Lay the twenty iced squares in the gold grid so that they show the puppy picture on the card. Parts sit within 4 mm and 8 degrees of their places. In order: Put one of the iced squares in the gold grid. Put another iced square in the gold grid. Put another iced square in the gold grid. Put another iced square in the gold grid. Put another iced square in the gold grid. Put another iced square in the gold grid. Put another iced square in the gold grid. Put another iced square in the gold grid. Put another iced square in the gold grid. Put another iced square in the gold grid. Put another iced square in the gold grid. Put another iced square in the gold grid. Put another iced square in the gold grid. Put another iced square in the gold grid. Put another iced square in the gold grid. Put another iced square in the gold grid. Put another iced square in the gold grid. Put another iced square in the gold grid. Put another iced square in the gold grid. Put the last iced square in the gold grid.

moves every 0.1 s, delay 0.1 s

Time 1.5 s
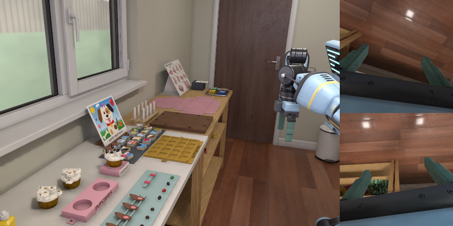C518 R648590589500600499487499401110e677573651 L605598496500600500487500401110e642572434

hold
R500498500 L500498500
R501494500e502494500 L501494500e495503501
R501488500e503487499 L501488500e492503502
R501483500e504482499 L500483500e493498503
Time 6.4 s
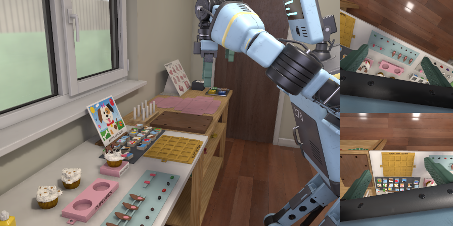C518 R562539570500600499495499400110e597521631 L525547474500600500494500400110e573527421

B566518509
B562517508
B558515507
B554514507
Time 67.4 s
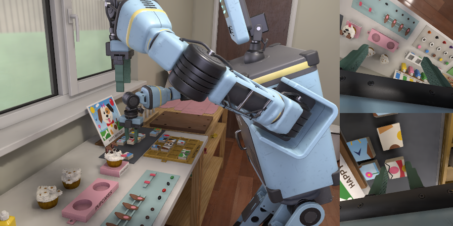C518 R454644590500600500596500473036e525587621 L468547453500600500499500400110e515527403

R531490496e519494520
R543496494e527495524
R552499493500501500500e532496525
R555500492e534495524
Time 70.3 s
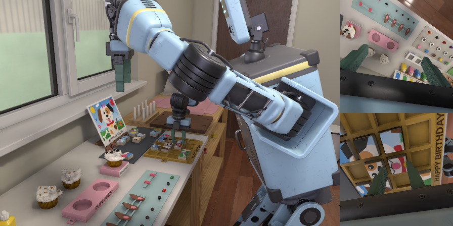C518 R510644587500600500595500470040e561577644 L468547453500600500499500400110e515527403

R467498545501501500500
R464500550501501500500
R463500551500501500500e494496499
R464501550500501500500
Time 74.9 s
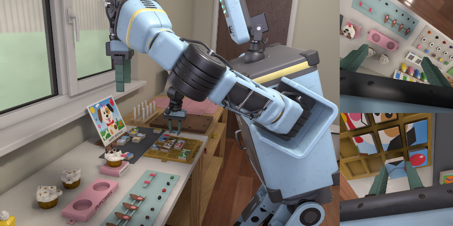C518 R509643612500600500405500530036e573568648 L468547454500600500499500400110e515527403

hold
R500508499500500500500
R499516498500501500500
R500516498
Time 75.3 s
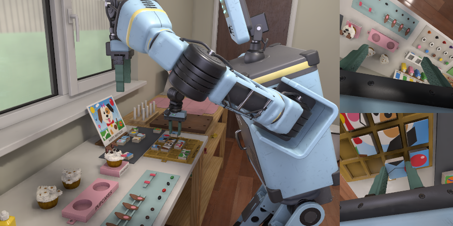C518 R509647611500600500405500530036e572569648 L468547454500600500499500400110e515527403

R500511499
R500506500
R500503500500500500504
hold
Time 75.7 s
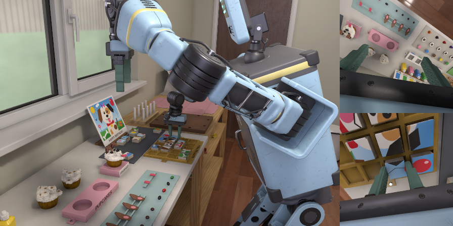C518 R508650611500600500405500531039e571571648 L468547454500600500499500400110e515527403

R500499500
R500490500
R497482500
R487482499499500501500
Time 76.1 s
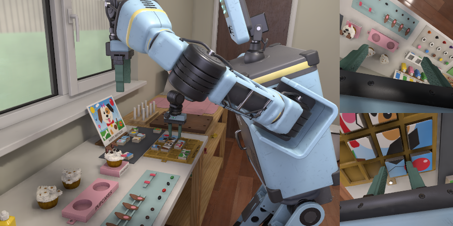C518 R508647611500600500405500531040e572570648 L468547454500600500499500400110e515527403

R474486497498500501506
R459493495496499501500e472515494
R448498494495499502500
R442500493495499502500
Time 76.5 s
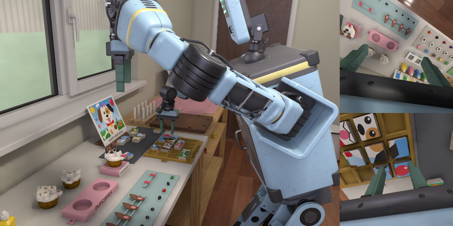C518 R495642609499600495405500530046e565573646 L468547454500600500499500400110e515527403

R441501492495499502500
R442501492495499502500
R445502493495500502500
R454503494496500502500
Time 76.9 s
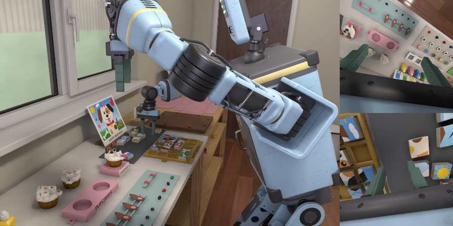C518 R467643605497599486404501529046e542584635 L468547454500600500499500400110e515527403

R467502496497500502500
R483501498
R495501500
hold
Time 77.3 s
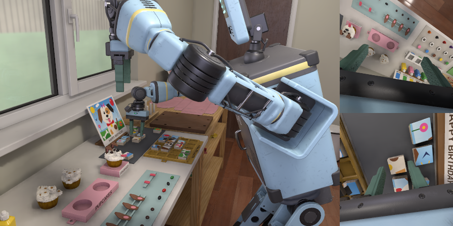C518 R458643603495598483404500529046e536586630 L468547453500600500499500400110e515527403

hold
R500511501500499500500e500500500
R500521501500499500497
R500517500
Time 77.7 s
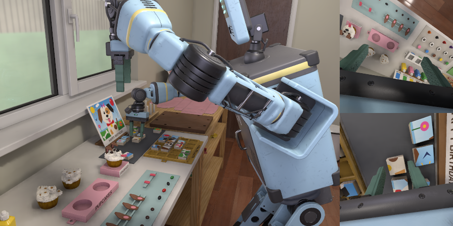C518 R458648604495598483404500528046e535587629 L468547453500600500499500400110e515528403

R500508500
hold
hold
R500500500500500500497
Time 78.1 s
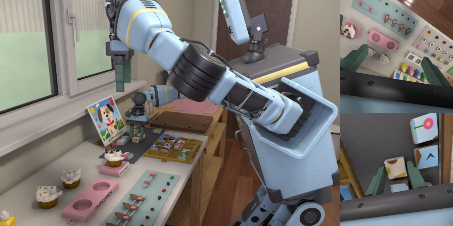C518 R458650604495598483404500528043e535588629 L468547453500600500499500400110e515527403

hold
R500500500500500500497
hold
R500500500500500500497
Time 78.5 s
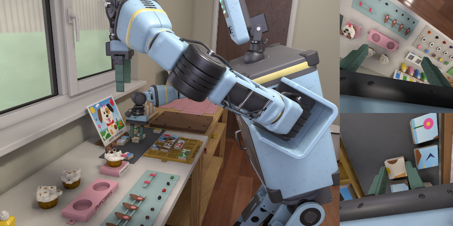C518 R458650604495598483404500528037e535588629 L468547454500600500499500400110e515527403

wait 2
R500498500
R500489500
R501480499500498500500
R508481497500489500500
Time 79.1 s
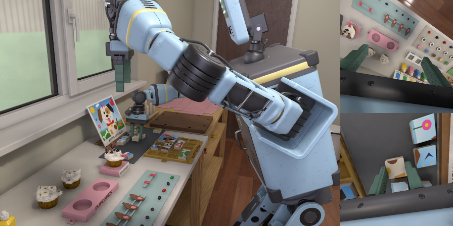C518 R458645604495598483404500527036e536586630 L468547454500600500499500400110e515527403

R517486494500478500500
R527493490500465500500
R534498487500455499500
R538500485499450499500
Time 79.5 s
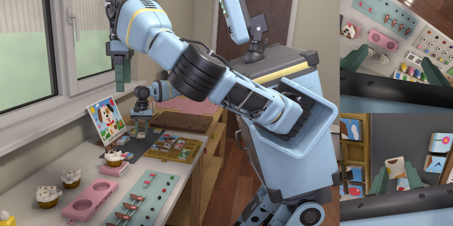C518 R469642600503598483402500479036e540585633 L468547454500600500499500400110e515527403

R539500485499448499500e511494508
R539500485500448499500e510493507
R538499485500448499500
R539500485500447499500
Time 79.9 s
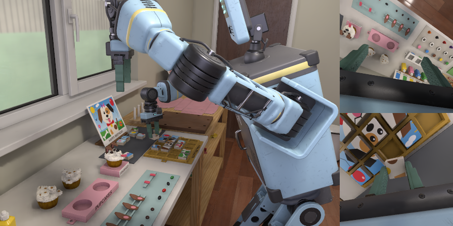C518 R486641594515598491446500416036e544582637 L468547454500600500499500400110e515527403

R538500486499448499500
R538499486499448499500
R538500485500448500500
R538500484500448500500
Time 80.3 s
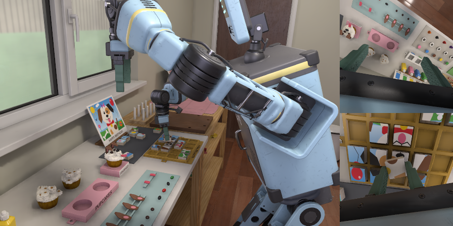C518 R503642588517598504522500402036e549582639 L468547454500600500499500400110e515527403

R538500485500448499500e506496504
R537501486500449499500
R535502486500452499500
R529503488500461499500
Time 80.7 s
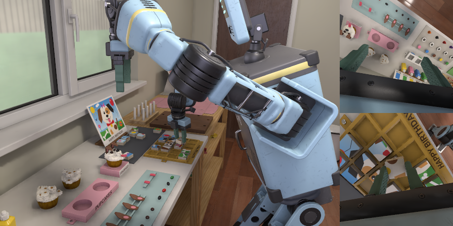C518 R519642582509598515583501445036e551581640 L468547453500600500499500400110e515527403

R521503491499471499500
R510502496499485500500
R504501499500495500500
hold
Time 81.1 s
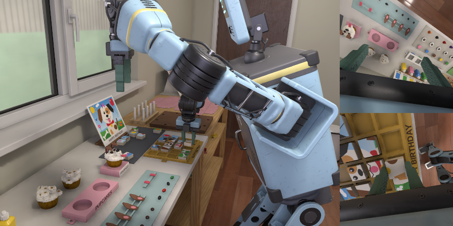C518 R525643580505598517595500470036e553582641 L468547454500600500499500400110e515527403

hold
R499509499
R499517498
R500516499
R501511500
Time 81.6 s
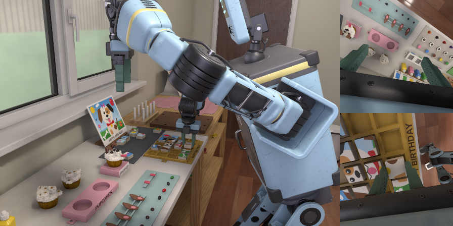C518 R525648579505598517595500470036e552584640 L468547454500600500499500400110e515527403

R500506500
R500503500500501500504
hold
R500499500500500500500
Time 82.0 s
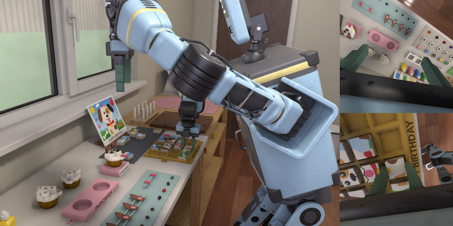C518 R525650579506598517595500469040e552585640 L468547454500600500499500400110e515527403

R500490500
R498482501500501500500
R490482507499508500500
R479487513498515501506
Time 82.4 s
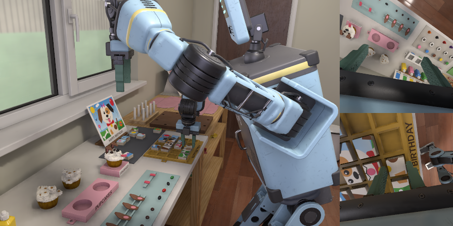C518 R524645580506598517594500467040e553582641 L468547453500600500499500400110e515527403

R467494520498524501500
R459499526498531502500e500491502
R454501529497534503500
R453500530497535503500
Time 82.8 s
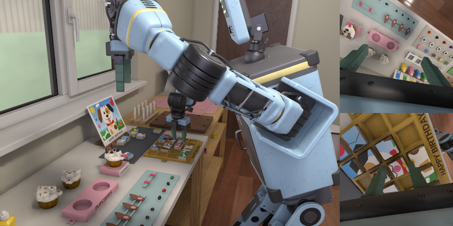C518 R509643589509599510575500433046e553579641 L468547454500600500499500400110e515527403

R453500530498536503500
R451500530499536504500
R452501529500536505500
R452501529500536505500
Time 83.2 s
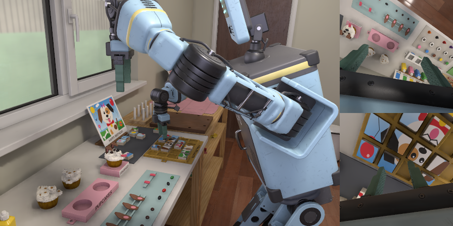C518 R488643601508600502529500404046e548580639 L468547454500600500499500400110e515527403

R453501529500535505500
R456502527501533504500e478503488
R463503523502527504500
R473502516502519503500
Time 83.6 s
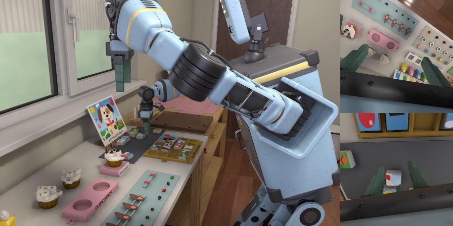C518 R470643612503600499483500401046e541582635 L468547454500600500499500400110e515527403

R486501508501510502500
hold
hold
R500500500500500500500
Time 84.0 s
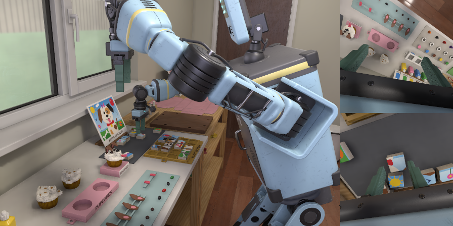C518 R462644616500600500466500406046e537583632 L468547454500600500499500400110e515527403

hold
hold
R500511499
R500521499500500500497
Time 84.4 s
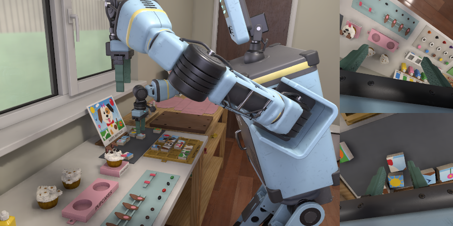C518 R462644616500600500465500406046e537583632 L468547454500600500499500400110e515527403

R500518499
R500507500500500500497
hold
R500500500500500500497
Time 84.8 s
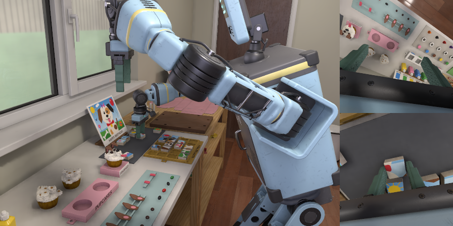C518 R462650616500600500465500406040e537585631 L468547454500600500499500400110e515527403

hold
R500500500500500500497
hold
R500498500
R500489500
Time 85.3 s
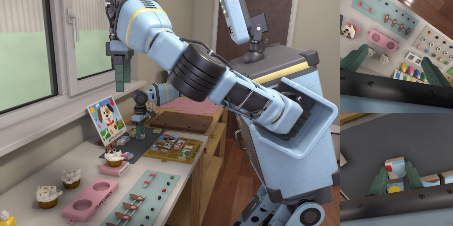C518 R462650616500600500465500406036e537585631 L468547454500600500499500400110e515527403

R501480499
R509481491
R519487481500499500500
R529493471
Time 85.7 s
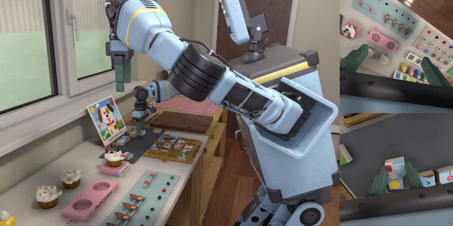C518 R465643613500600500466500406036e540583634 L468547454500600500499500400110e515527403

R537497463500499500500e519495512
R541500459500499500500e517495510
R542500457499499500500
R542500457499499500500
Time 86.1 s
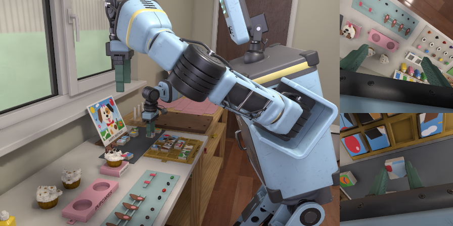C518 R481642598500600501467500406036e547581638 L468547454500600500499500400110e515527403

R543501456
R542501458500499499500
R540503459499498499500
R533504467
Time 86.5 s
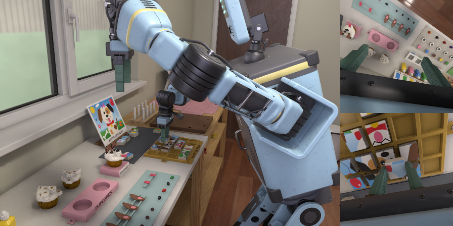C518 R500642580500600501469501405036e549584638 L468547454500600500499500400110e515527403

R523503477
R512502487
hold
hold
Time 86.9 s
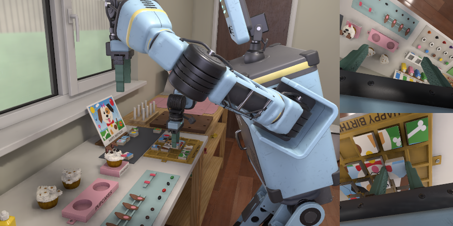C518 R509644571500600500469500405036e548586637 L468547454500600500499500400110e515527403

hold
R501508500500499500500
R501516500
R501516500
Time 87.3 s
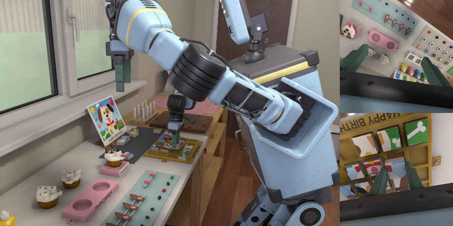C518 R509646571500600500470500405036e548587637 L468547454500600500499500400110e515527403

R500511500
R500506500
R500503500500500500504
hold
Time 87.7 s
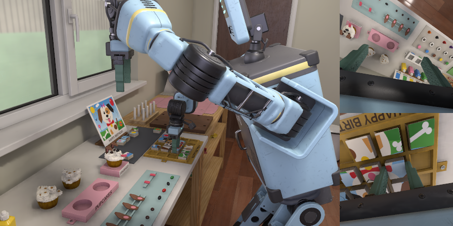C518 R509650571500600500470500405036e549589637 L468547454500600500499500400110e515527403

R500499500
R500491500
R499482501500501500500
R491481509500508500500e500488504
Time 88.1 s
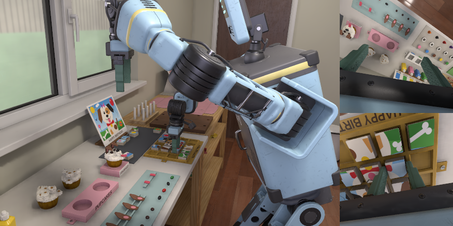C518 R509648571500600500470500405040e549587637 L468547454500600500499500400110e515527403

R481486518500517500506e501487504
R470494529500526500500
R462499536500533500500
R458500540501537500500
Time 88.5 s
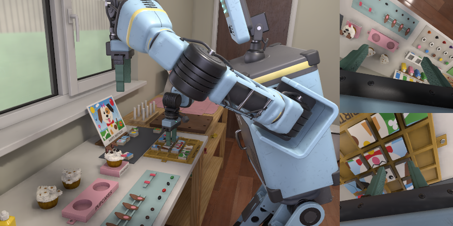C518 R499643580500600500443500418046e549583639 L468547454500600500499500400110e515527403

R457500541501539500500
R456500542501539501500
R456500541500538501500
R456500542500539501500
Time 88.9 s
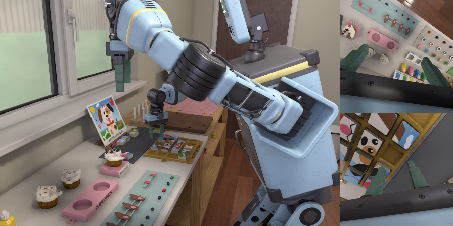C518 R480643598500600500407500463046e545584636 L468547453500600500499500400110e515527403

R457501541501538501500e478501488
R457501540501538501500e474500485
R459502539501536500500e471501481
R467502531501529500500
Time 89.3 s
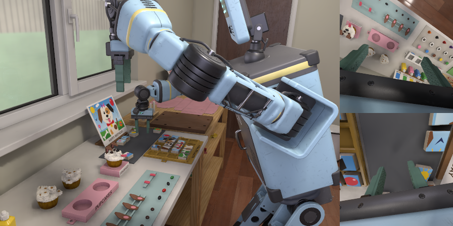C518 R461643615500600499402501520046e534585629 L468547454500600500499500400110e515527403

R476502523501522501500
R487501512501511501500
hold
hold
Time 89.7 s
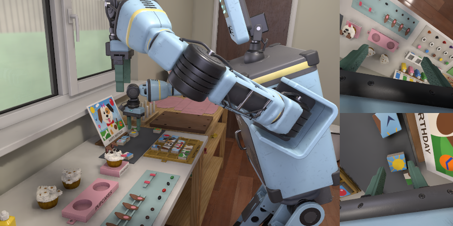C518 R452644623500600499411501545046e529585625 L468547454500600500499500400110e515527403

R500500500501500500500
hold
R500502500
R500512500
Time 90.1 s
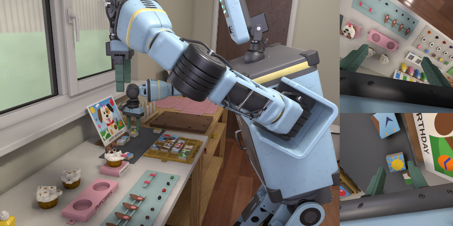C518 R452644623500600500411500545046e529585625 L468547454500600500499500400110e515527403

R499520500500500500497
R499516500
R500507500500500501497
R500502500
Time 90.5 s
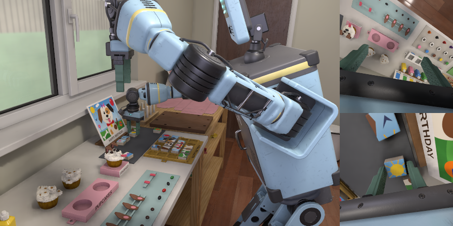C518 R452650623500600500411500545040e528588623 L468547454500600500499500400110e515527403

R500500500500500500497
hold
R500500500500500500497
hold
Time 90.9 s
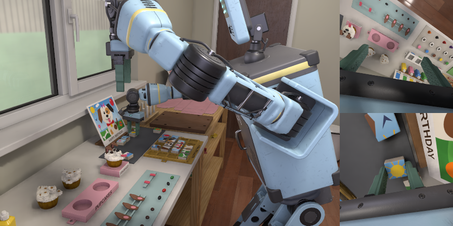C518 R452650623500600500411500545037e528588623 L468547454500600500499500400110e515527403

R501498500
R500489500
R501481498500498500500
R505481488500490500500
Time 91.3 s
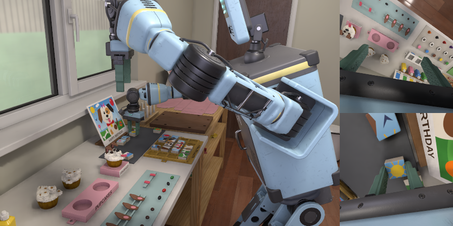C518 R452647623500600500411500545036e529586625 L468547454500600500499500400110e515527403

R511487477500480499500
R517493464500469499500e512497510
R522498454500460500500
R525500448499455500500
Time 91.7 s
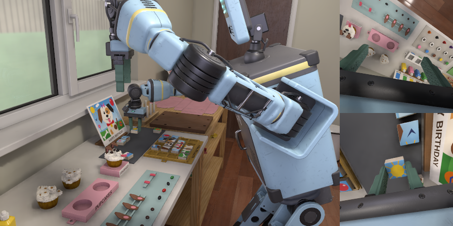C518 R458642611500600501400500510036e534585629 L468547454500600500499500400110e515527403

R526500447499454499500
R526500447499454499500
R526501446500453499500e497502497
R525502447500454499500e493502494
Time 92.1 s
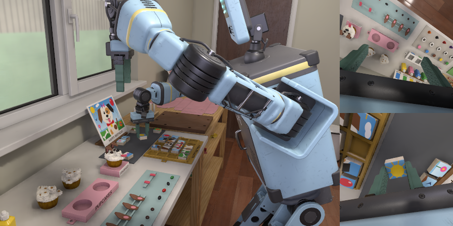C518 R470642589500600500417500444036e535587629 L468547454500600500499500400110e515527403

R523501450499457499500e491504492
R520503459499465499500e492505492
R514503470500474500500
R507501485500486500500
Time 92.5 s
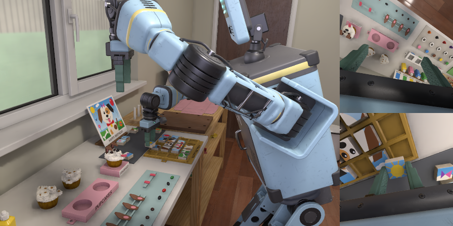C518 R479643571500600500458500409036e532588626 L468547453500600500499500400110e515527403

R502500495
R500500499
hold
R500502500
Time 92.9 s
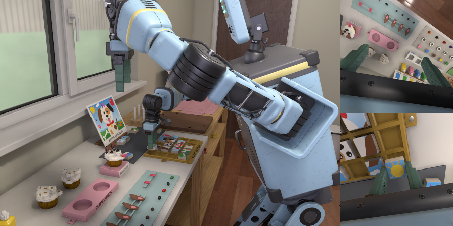C518 R481643567500600500470500405036e531589625 L468547454500600500499500400110e515527403

R500509500
R500515500
R500515500
R500511500
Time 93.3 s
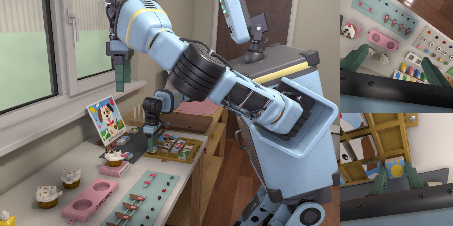C518 R481648567500600500470500405036e531591624 L468547454500600500499500400110e515527403

R500507500
R500503500500501500504
R500501500
R500499500
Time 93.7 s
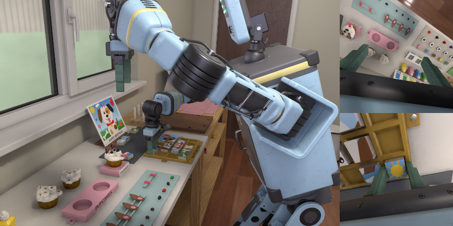C518 R481650567500600500469500405040e531591624 L468547454500600500499500400110e515527403

R500490500
R497482500
R486482497500499500500
R473487493500498500506
